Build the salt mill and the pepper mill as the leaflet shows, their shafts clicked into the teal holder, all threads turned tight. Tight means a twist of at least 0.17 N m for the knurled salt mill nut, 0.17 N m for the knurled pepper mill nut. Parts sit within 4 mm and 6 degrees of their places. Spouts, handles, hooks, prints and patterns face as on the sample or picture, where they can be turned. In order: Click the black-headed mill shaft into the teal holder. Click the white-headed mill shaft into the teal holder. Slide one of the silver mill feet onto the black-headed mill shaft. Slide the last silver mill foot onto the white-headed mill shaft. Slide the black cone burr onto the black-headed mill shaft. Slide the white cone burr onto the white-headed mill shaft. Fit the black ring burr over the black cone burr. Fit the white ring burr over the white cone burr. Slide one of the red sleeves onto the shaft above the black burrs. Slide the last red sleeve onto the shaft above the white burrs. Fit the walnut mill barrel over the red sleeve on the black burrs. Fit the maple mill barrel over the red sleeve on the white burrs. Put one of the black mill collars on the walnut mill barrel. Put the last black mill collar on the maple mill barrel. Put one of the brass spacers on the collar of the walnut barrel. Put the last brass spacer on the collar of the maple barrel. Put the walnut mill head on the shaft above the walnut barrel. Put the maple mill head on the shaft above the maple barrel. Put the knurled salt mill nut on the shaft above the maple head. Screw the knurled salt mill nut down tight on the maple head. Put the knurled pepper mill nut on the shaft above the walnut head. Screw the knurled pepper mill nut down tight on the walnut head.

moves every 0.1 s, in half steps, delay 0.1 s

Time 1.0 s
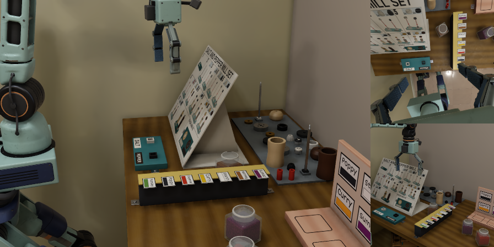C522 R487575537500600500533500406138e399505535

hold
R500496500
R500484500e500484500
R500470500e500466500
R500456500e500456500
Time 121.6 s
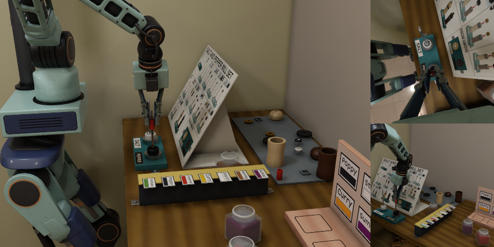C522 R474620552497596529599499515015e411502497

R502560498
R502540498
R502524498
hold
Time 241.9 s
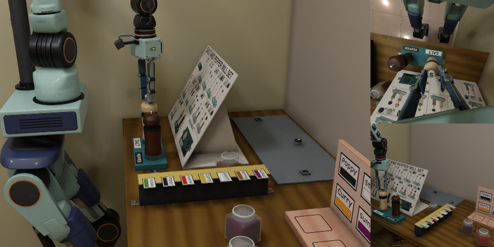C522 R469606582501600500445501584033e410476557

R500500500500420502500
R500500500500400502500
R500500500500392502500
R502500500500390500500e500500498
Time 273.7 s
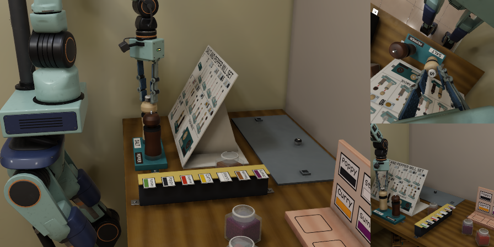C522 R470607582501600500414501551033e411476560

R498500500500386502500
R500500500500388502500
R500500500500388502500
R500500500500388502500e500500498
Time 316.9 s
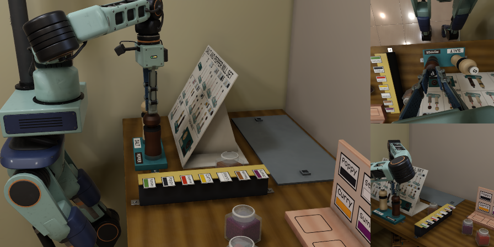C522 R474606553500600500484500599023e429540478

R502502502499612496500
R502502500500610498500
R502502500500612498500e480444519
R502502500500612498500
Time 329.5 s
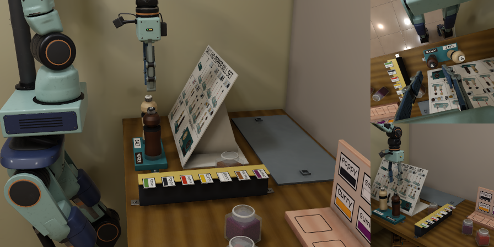C522 R474586552501600499482501598060e396476550

R500492500
hold
hold
hold
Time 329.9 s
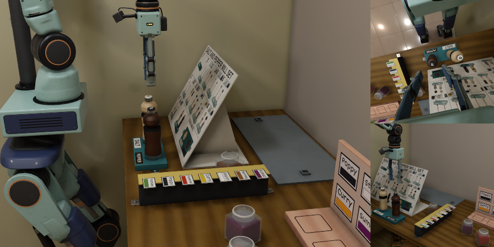C522 R474583552501600499482501598060e395477550

hold
hold
hold
hold
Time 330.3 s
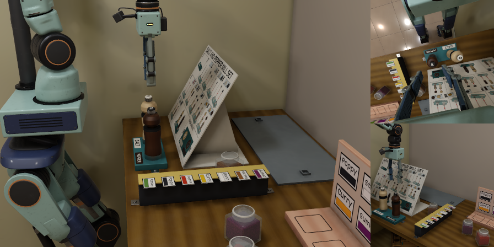C522 R474583552501600499482501598060e395477550

hold
hold
hold
hold
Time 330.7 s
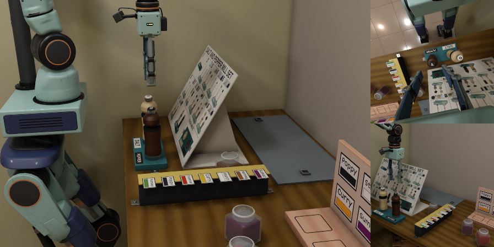C522 R474583552501600499482501598060e395477550

done
